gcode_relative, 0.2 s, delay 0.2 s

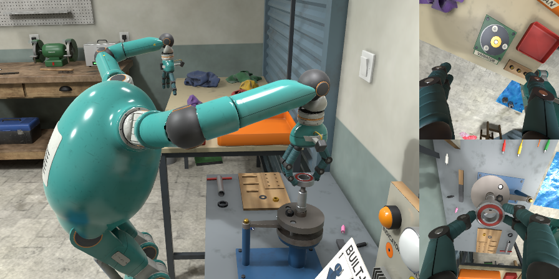R 383 -579 278, 0 2 -100, -98 21 0, 44, tips 0 -31 145, 12 31 146, -12 31 147. L 362 499 252, 1 0 -100, 0 -100 0, 126, tips 0 75 145, 12 -74 147, -12 -74 147. Base. Camera -145 -1251 726, 35 86 -38, 92 -39 -2

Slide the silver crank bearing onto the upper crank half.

T1 G91 G1 X-1.0 Y0.5 Z-16.8 A0.0 B0.0 C0.0 S29.3
